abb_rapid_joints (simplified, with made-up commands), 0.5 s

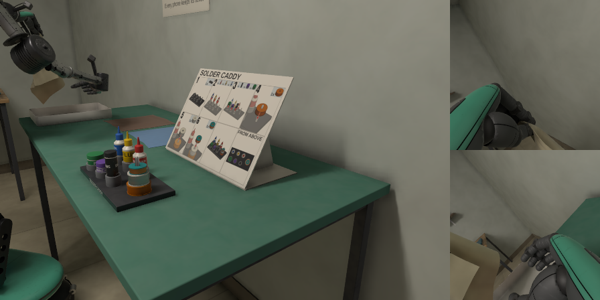R joints 9 28 -11 68 119 -53 -21, 490 -183 166, -1 97 -24, 100 1 1, 50, tips 15 14 125, 21 80 125, 4 80 125, -13 80 122, -28 82 109. L joints 42 16 -61 115 -23 -94 75, 506 1 387, 59 -1 -80, -77 -29 -57, 0, tips 15 -42 125, 22 -52 126, 4 -44 124, -12 -47 122, -27 -49 110. Torso joints 458. Base. Camera -794 -1180 334, 93 22 -30, 24 -97 0
T_ROB_R: MoveAbsJ [8.7,28.4,-11.1,68.0,119.3,-52.5,-20.9], v10, fine, tool0;
T_ROB_R: g_MoveTo 50.4;
T_ROB_R: Set_thumb [15.2,14.3,124.5];
T_ROB_R: Set_index [21.0,79.8,125.1];
T_ROB_R: Set_middle [3.8,79.7,125.1];
T_ROB_R: Set_ring [-12.7,80.0,121.9];
T_ROB_R: Set_little [-27.5,81.9,109.5];
T_ROB_L: MoveAbsJ [41.8,16.2,-60.7,114.7,-23.4,-94.3,75.4], v10, fine, tool0;
T_ROB_L: g_MoveTo 0.0;
T_ROB_L: Set_thumb [15.1,-42.3,124.9];
T_ROB_L: Set_index [22.4,-52.1,126.2];
T_ROB_L: Set_middle [4.2,-44.3,123.6];
T_ROB_L: Set_ring [-12.2,-47.0,121.9];
T_ROB_L: Set_little [-27.2,-49.3,109.6];
Set_torso [458.0];
Set_base [0.0,0.0,0.0];

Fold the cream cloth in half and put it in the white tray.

T_ROB_R: Set_thumb [15.2,14.4,124.5];
T_ROB_R: Set_middle [3.8,80.4,125.5];
T_ROB_R: Set_ring [-12.6,80.0,121.8];
T_ROB_R: Set_little [-27.4,81.3,109.9];
T_ROB_L: MoveAbsJ [41.8,16.2,-60.7,114.7,-23.5,-94.4,75.4], v10, fine, tool0;
T_ROB_L: Set_thumb [19.9,-78.6,104.8];
T_ROB_L: Set_index [18.2,-28.2,114.7];
T_ROB_L: Set_middle [5.5,-37.4,120.0];
T_ROB_L: Set_ring [-12.1,-47.6,121.9];
T_ROB_L: Set_little [-27.1,-49.2,109.6];
